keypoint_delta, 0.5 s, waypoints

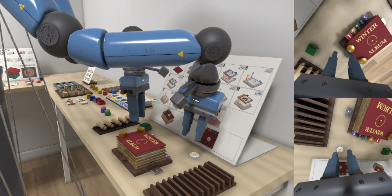R 112 229 507, -7 96 28, -82 -22 52, 24. L -34 222 624, 3 100 -5, -42 -4 -91, 30. Base. Camera 317, 0 26 97, 100 2 0

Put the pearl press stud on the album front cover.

R503533561528501423508519445 L464489560527494477505502483 B500500500
